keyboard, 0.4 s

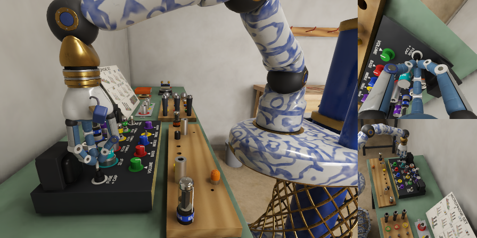R -173 199 336, 0 100 0, -99 0 -13, 3, tips 0 -11 147, 8 4 147, -8 5 146. Base. Camera 318, 0 32 95, 100 -1 0

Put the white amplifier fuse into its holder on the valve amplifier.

> f19 x3
